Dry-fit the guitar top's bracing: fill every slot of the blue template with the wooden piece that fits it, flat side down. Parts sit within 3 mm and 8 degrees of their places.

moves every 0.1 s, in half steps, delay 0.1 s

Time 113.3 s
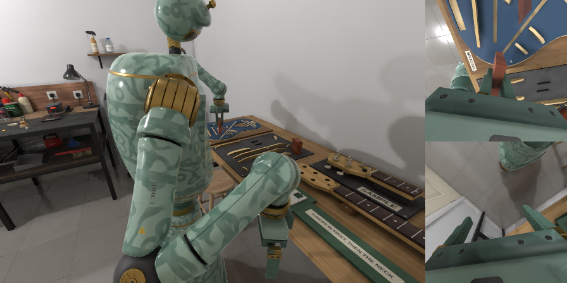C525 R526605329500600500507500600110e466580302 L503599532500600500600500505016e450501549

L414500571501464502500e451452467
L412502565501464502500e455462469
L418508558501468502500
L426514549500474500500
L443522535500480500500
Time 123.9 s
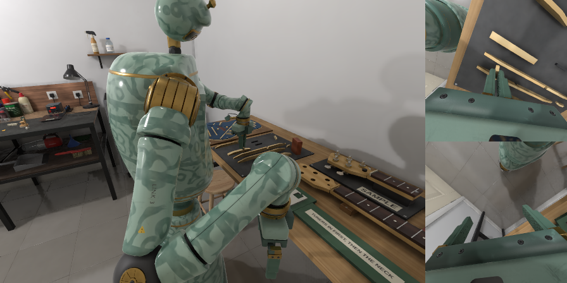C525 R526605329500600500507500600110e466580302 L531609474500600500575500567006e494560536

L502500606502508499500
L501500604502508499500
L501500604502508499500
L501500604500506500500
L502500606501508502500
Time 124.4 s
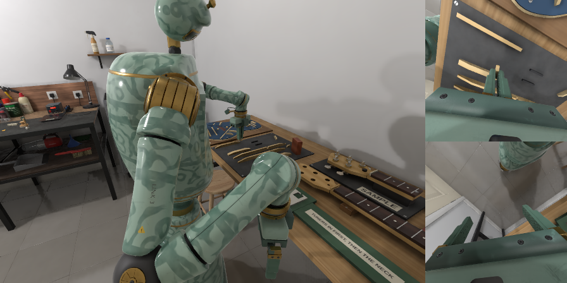C525 R526605329500600500507500600110e466580303 L532609502500600500579500561006e477546548

L502500606500508500500
L501500604500508500500
L501498604502508499500
L503500603502508499500
L501500604500508500500
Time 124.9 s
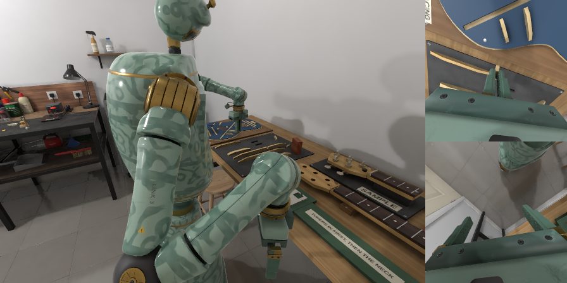C525 R526605329500600500507500600110e466580302 L533609529500600500583500556006e467533552

L501500604500508500500
L501498604502508499500
L503500603502508499500
L503500603503508500500
L503502603501508502500
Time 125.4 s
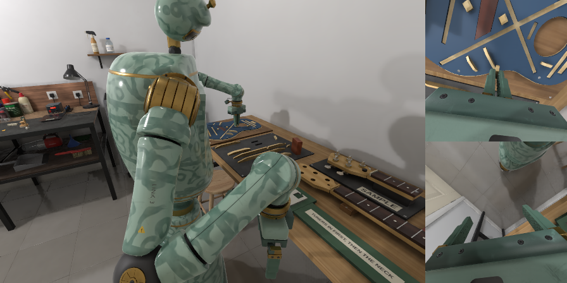C525 R526605329500600500507500600110e466580302 L533609556500600499587500550006e465530552

L502508596502508499500
L502516586502508499500
L501524563
L502528542
L501526520503502500500
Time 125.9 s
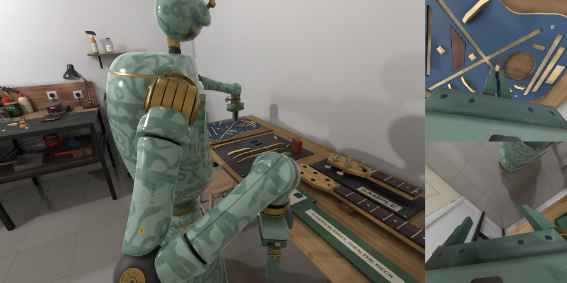C525 R526605329500600500507500600110e466580302 L534612580500600499590500544006e470537551

L501520507
hold
hold
hold
hold
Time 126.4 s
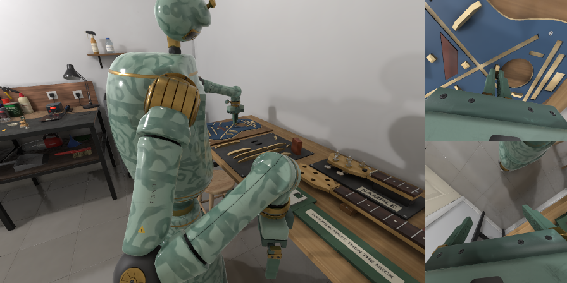C525 R526605329500600500507500600110e466580302 L534616583500600500590500543006e472540550

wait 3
L500502497
L499504496
L499508496
L499510498
L500512500
L500510500
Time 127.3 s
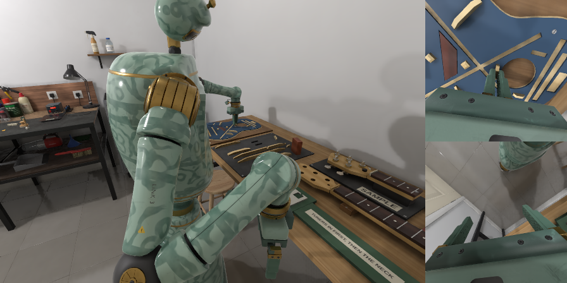C525 R526605329500600500507500600110e466580302 L534618582500600500590500543006e472541550

L500508500
L500506500
hold
hold
L500502500498500501510
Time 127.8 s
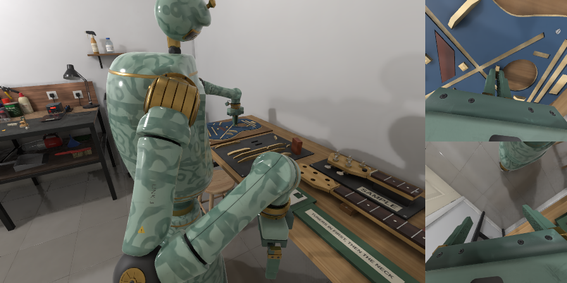C525 R526605328500600500507500600110e466580302 L534620582500600500590500543006e473542550

L500502500498500501507
L500500500500500500500
hold
L499488498
L499470498
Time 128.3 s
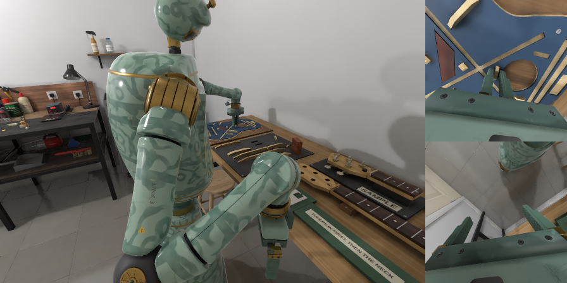C525 R526605329500600500507500600110e466580302 L534620582500600500590500543013e473543549

L511458488500502500500
L535458470500508500500
L557470447500512500500
L572484433500516500500
L576494429500518500505
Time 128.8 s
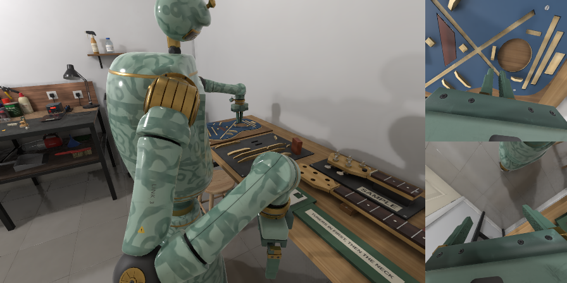C525 R526605329500600500507500600110e466580302 L542611574500600500593500538013e475541550

L578498428500518500500
L578498428500518500500
L578498428500516500500
L578498428500516500500
L578498428500518497500
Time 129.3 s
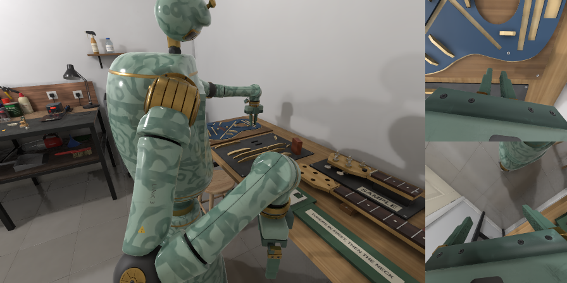C525 R526605329500600500507500600110e466580302 L562611555499600500597501523018e490549543

L578500428500518497500
L577500426500518500500
L575502430500516500500
L568506435502514499500
L554512446502512499500
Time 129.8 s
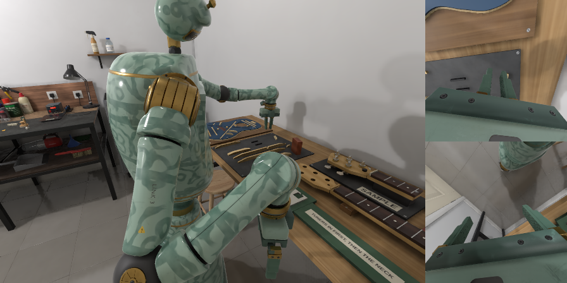C525 R526605328500600500507500600110e466580302 L582611537499600500600501507018e509553531

L542518459500510500500
L527522476500506500500
L514520489
L503514498
hold
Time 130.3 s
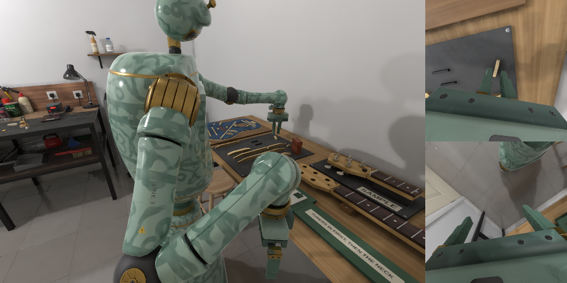C525 R526605328500600500507500600110e466580302 L590616529499600500600501501018e519553520

hold
hold
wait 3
L500508497
L500516497500502500500
L500522497
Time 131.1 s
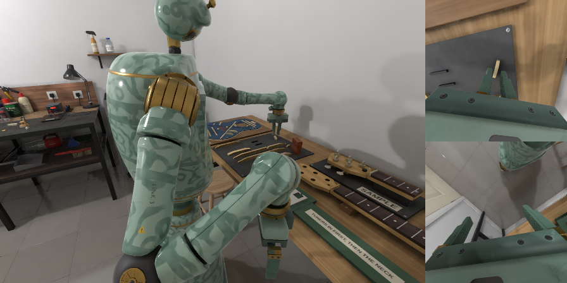C525 R526605329500600500507500600110e466580302 L590618529499600500600501501018e519554519

L500524500
L500518500
L500510500
hold
hold
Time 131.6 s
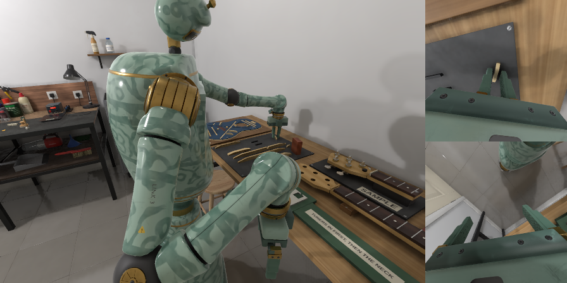C525 R526605329500600500507500600110e466580302 L591622529499600500600501501018e520555517

L500498500499500498482
hold
hold
hold
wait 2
L498480501
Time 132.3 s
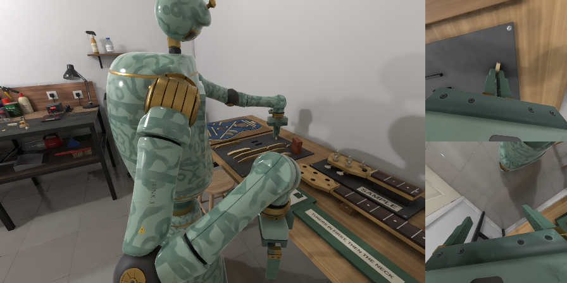C525 R526605329500600500507500600110e466580302 L591622529500600500600500500006e520555518

L494460505
L475446517500502500500
L455444531500504500500
L435456544500506500500
L421474555498506501500
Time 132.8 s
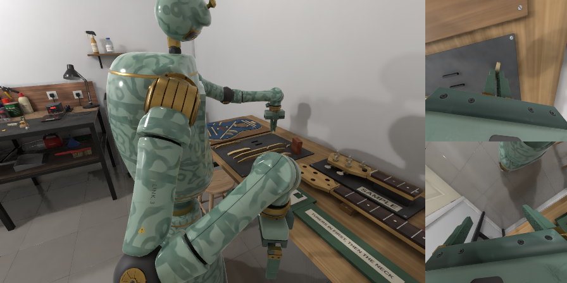C525 R526605328500600500507500600110e466580302 L585611533501600500600499499006e514554526

L414492559500508503500
L412498560500508503500
L414500559498508501500
L413500561498506501500
L413500561498506501500
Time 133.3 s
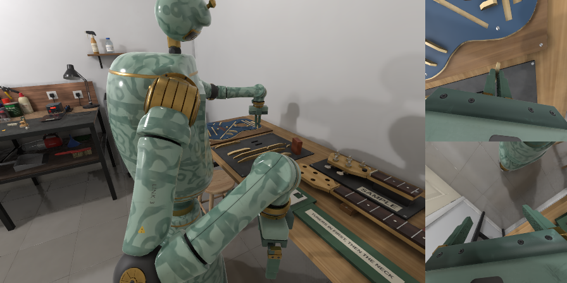C525 R526605329500600500507500600110e466580302 L563609548500600500600500492006e493551541

L414500559498508501500
L414500559500508500500
L414500559500508500500
L415498560500506500500
L415500560498506501500
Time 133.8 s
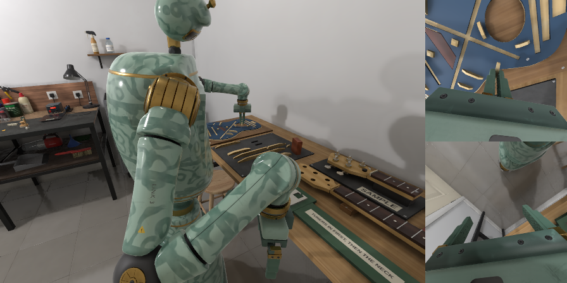C525 R526605329500600500507500600110e466580302 L541609564500600500599500485006e473541550

L417500559498508501500
L414500559500508500500
L414498559500506500500
L415498557500506500500
L417500559500508500500e479452496
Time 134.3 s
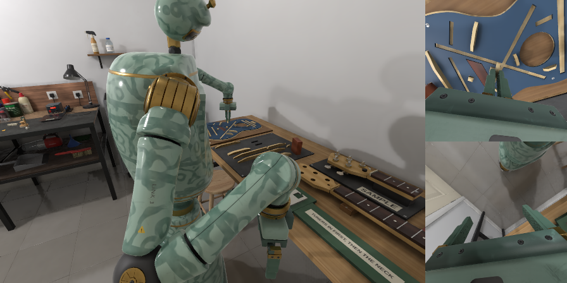C525 R526605329500600500507500600110e466580302 L519609579500600500598500479006e461521553

L415502560501508502500
L421508555501508502500
L431514548500506500500
L447522537500504500500
L464528526
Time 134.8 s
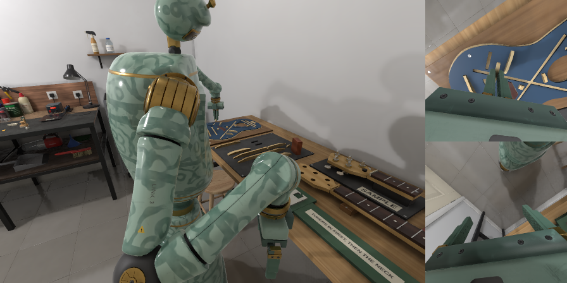C525 R526605329500600500507500600110e466580303 L499611594501600500596500473006e458514552

L482528512501502502500
L492520503
hold
hold
hold
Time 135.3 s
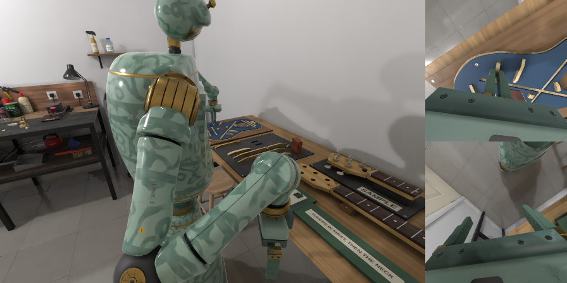C525 R526605329500600500507500600110e466580302 L495616596500600501596500472006e458517552

L500500500
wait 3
L501504502
L502510503
L501512502
L500512500
L500508500
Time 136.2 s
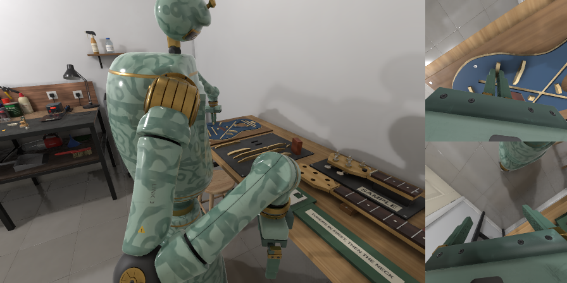C525 R526605329500600500507500600110e466580302 L496618596500600500596500472006e459519553

L500506500
hold
hold
L500502500500500500510
L500502500500500500507
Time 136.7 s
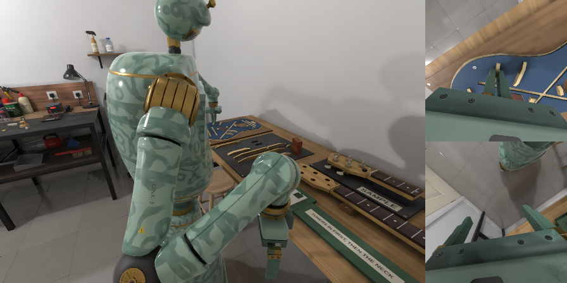C525 R526605328500600500507500600110e466580302 L496619596500600500596500472006e459520553

hold
hold
L499488498
L499468498
L502448496
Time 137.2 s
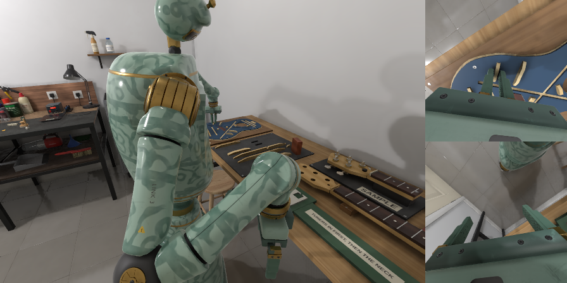C525 R526605329500600500507500600110e466580302 L496618596500600500596500472013e459520553

L510434490500502500500
L528444470497508500500
L552468443497514500500
L569490422500520500506
L574498416500522500500
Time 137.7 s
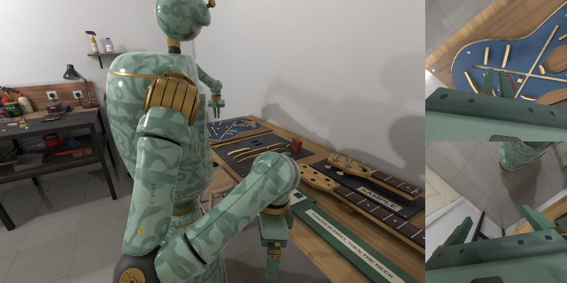C525 R526605329500600500507500600110e466580302 L503607588500600500594500465015e457510552

L575500415500520500500
L574500416500520500500
L575500417500520500500
L575500417499520498500
L573500419499520498500
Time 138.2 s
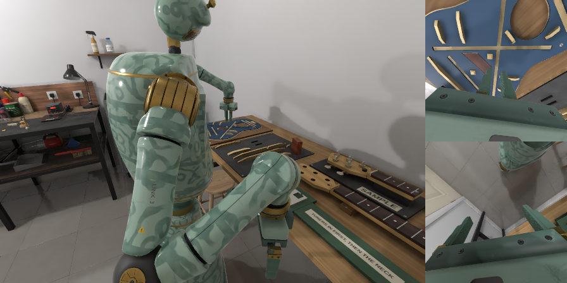C525 R526605329500600500507500600110e466580302 L523607566500600501586501448019e460516553

L575498417499522498500
L575498417500522500500
L576498416500520500500
L575500417500520500500
L574500416500522500500
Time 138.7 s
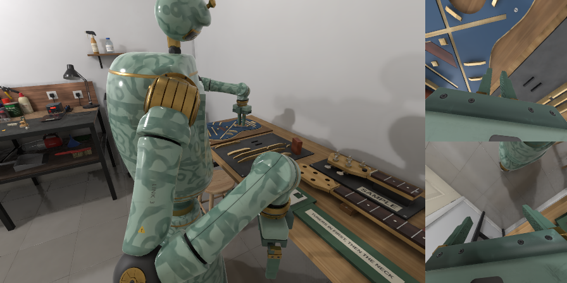C525 R526605329500600500507500600110e466580302 L542606544500600500575500433019e469538551

L574500416500520500500
L574500416500520500500
L575498417499520498500
L575498417499522498500
L574500416502522499500
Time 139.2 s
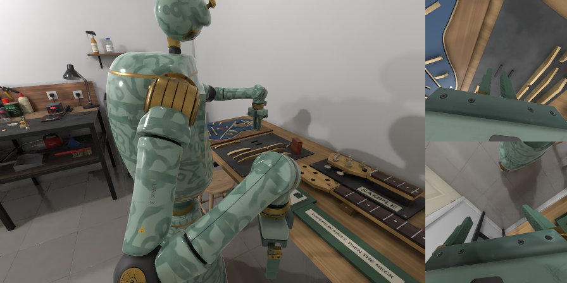C525 R526605329500600500507500600110e466580302 L562606523500600500561500421019e490554541

L572502417502520499500
L569508422499518498500
L562516430499516498500
L547526447502514499500
L528534465502510499500
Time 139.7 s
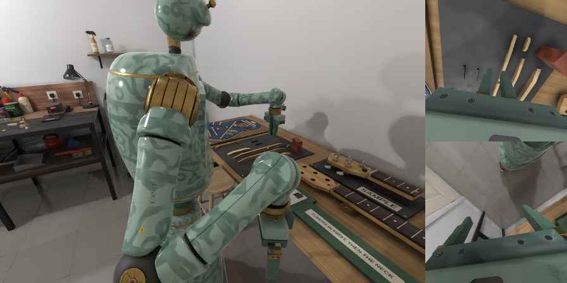C525 R526605329500600500507500600110e466580302 L579609502500600500546500411019e510559526

L513534482
L505526493
L502516499499500498500
hold
hold
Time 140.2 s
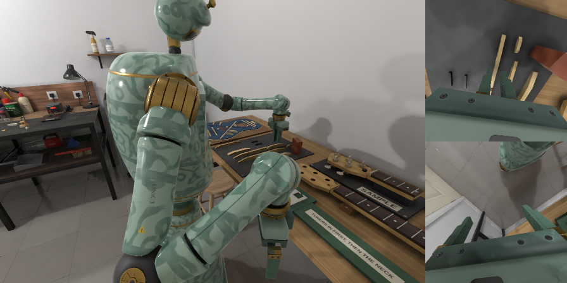C525 R526605329500600500507500600110e466580302 L582616499500600500543500410019e513563519

hold
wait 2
L498510501
L500520503
L498526501
L500526500
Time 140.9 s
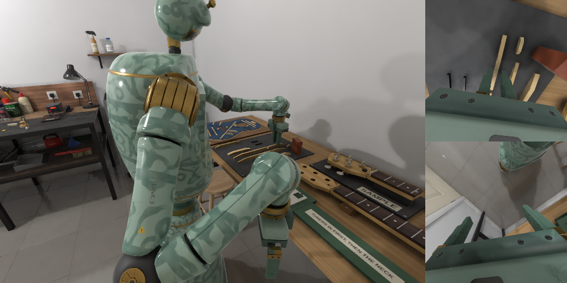C525 R526605329500600500507500600110e466580302 L582619499500600500543500410019e513564519

L498522501501500502500
L500512500
L500504500500500500500
hold
hold
L498498501500500500481
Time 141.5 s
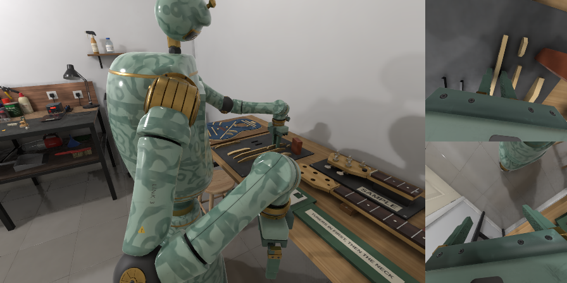C525 R526605329500600500507500600110e466580302 L582623499499600500543500410019e513565517

hold
hold
hold
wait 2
L498480501
L497460505499498498500
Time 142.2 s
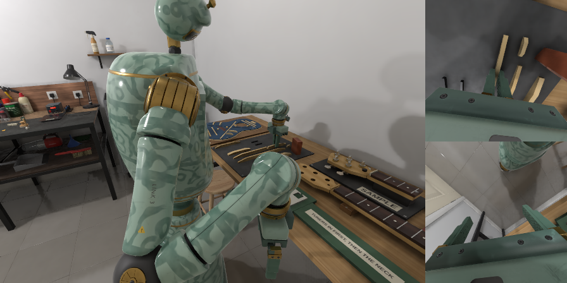C525 R526605329500600500507500600110e466580302 L582622499499600500543500410007e513565518

L487444526499494498500
L475444546500490500500
L462456568501486502500
L454474580500482503500
L450490588498480501500
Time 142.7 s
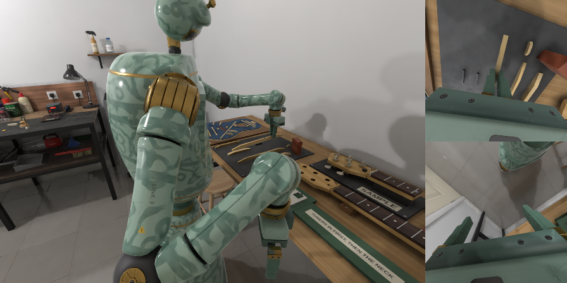C525 R526605329500600500507500600110e466580303 L578611508501600500549500413007e508560527

L450498588498480501500
L450500591500480500500
L450498591500480500500
L451500590500480500500e447484532
L451500590501480502500
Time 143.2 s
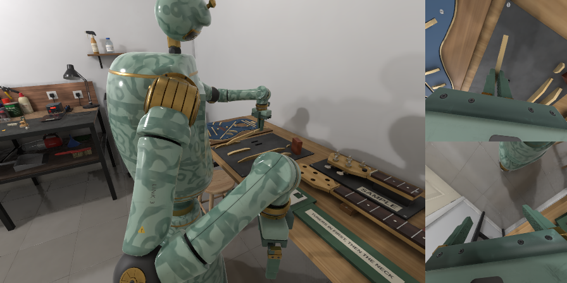C525 R526605329500600500507500600110e466580303 L565609531500600500564500423007e493555539

L450500591501480502500
L450498591500480500500
L449500590500478500500
L450500591500478500500
L451500590501480502500
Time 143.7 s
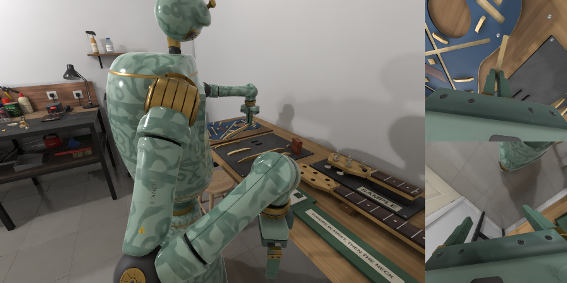C525 R526605329500600500507500600110e466580302 L552609555500600500577500437007e481549546

L451498590500480500500
L450500588500480500500
L451500590502480499500
L454504583503482500500
L459508574501484502500
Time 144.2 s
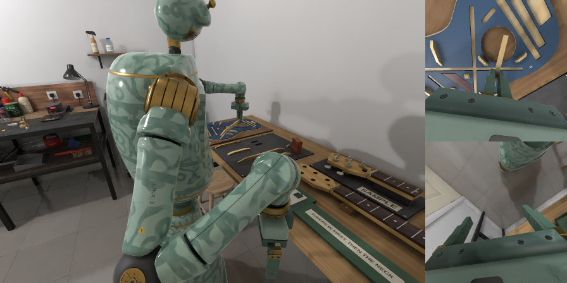C525 R526605329500600500507500600110e466580302 L539609579500600500588500452007e474543549

L466514560501486502500
L478520543500490500500
L487520523
L495516509503498500500
L498508501
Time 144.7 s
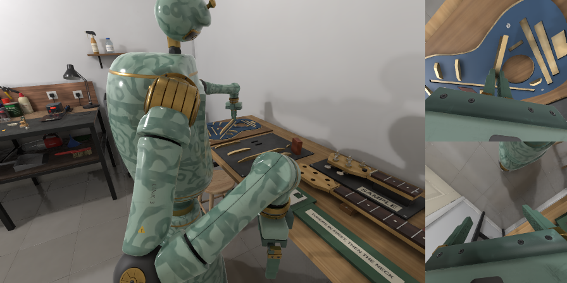C525 R526605329500600500507500600110e466580302 L532613593500600499592500461007e476545548

L500502500500500500500
hold
hold
hold
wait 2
L496500495498500501500
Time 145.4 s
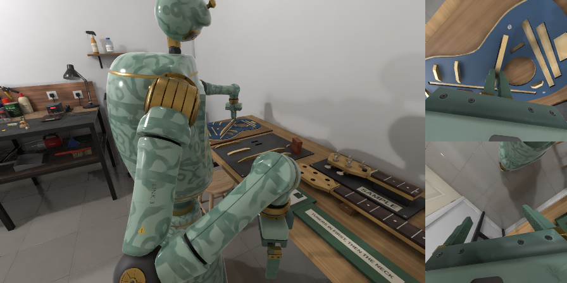C525 R526605329500600500507500600110e466580302 L532614593500600500592500462007e477546548

L494504489497500502500
L495514491
L499522496497500500500
L500522500
L500514500
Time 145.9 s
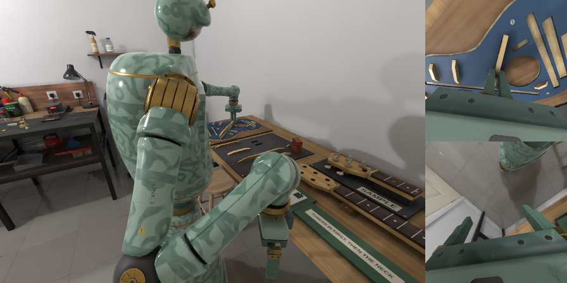C525 R526605329500600500507500600110e466580302 L531618592499600498592500462007e477547548

L500508500
L501504502
L501502502503500500500
L500504500
L500504500502500499500
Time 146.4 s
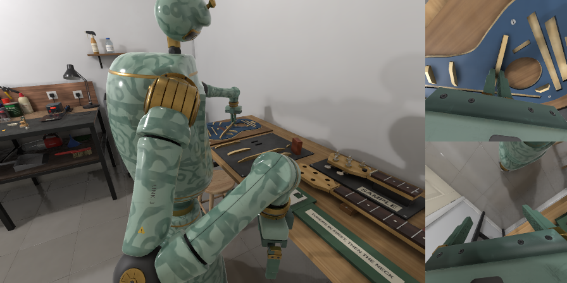C525 R526605328500600500507500600110e466580302 L531620592499600499592501462007e478548547

hold
hold
L500500500
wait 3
L500500500500500500510
L500500500500500500506
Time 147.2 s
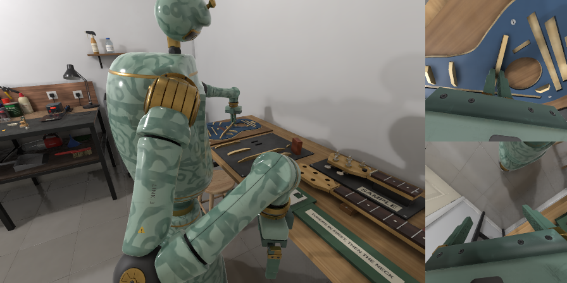C525 R526605328500600500507500600110e466580302 L531620592500600500592500462007e477548547

L500498500
L500482500
L499464498
L501444492500502500500
L506436482500504500500
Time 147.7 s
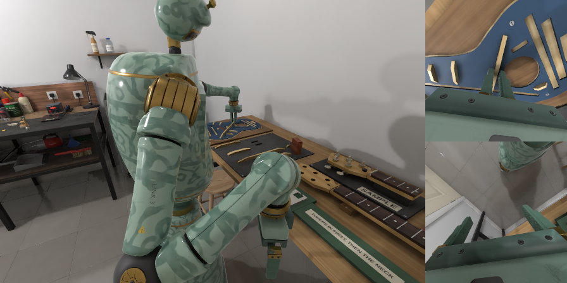C525 R526605329500600500507500600110e466580302 L531617592500600500592500462013e476546548

L519452454500508500500
L533478423500514500506
L542494402500520500500
L545498400497520500500
L545500400497520500500
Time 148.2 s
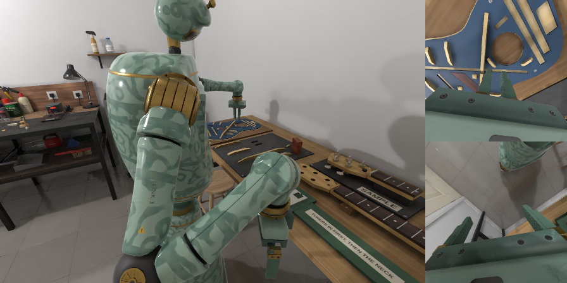C525 R526605329500600500507500600110e466580302 L538607577500600501588501453019e471541550

L546500397499520498500
L545500400500520500500
L545498400498520501500
L545498400498520501500
L544500401499518498500
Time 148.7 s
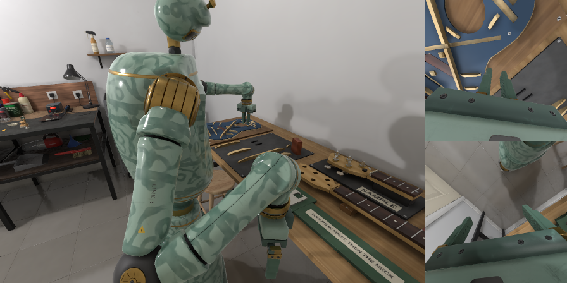C525 R526605329500600500507500600110e466580302 L549607551500600500578501438019e478547548

L544500401499518498500
L545498400499520498500
L545498400500520500500
L545500400500520500500
L545500400500520500500
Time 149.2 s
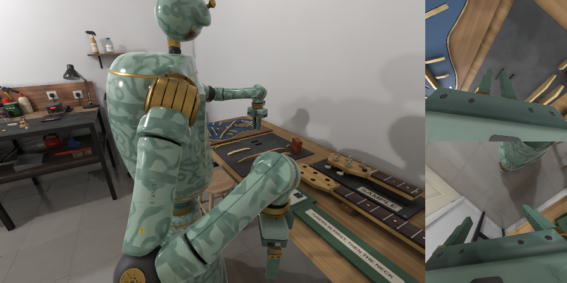C525 R526605329500600500507500600110e466580302 L561607525500600500566500425019e491555541

L544498401500520500500
L544500401500520500500
L544502401499520498500
L540510409499518498500
L534520421500514500500
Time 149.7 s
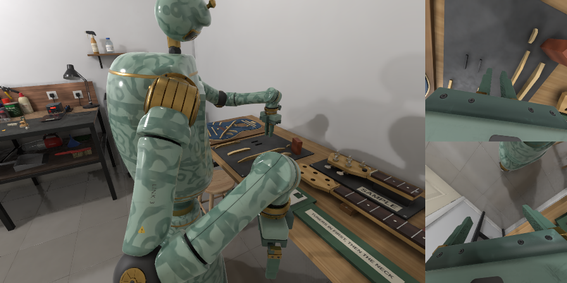C525 R526605329500600500507500600110e466580302 L573607499500600500552500414019e507560528

L525530442500510500500
L516536462499508498500
L506532482
L502522493
L502510499
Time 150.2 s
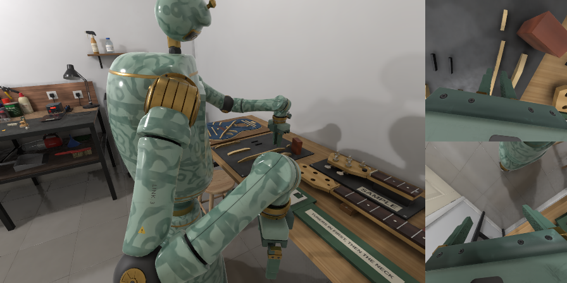C525 R526605328500600500507500600110e466580302 L579615486500600500544500410019e514564517

hold
L498500501500500500500
hold
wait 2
L500508500
L498518501501500502500
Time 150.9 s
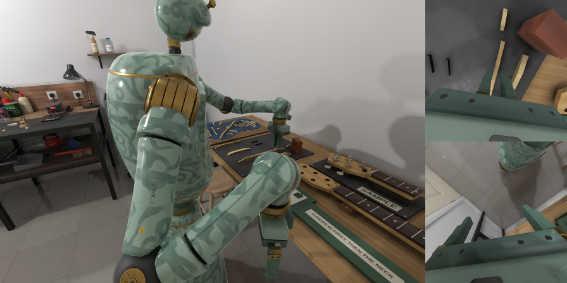C525 R526605329500600500507500600110e466580302 L579616485500600500544500410019e514565516

L497526500e496516488
L498526501
L500518500
L500510500
hold
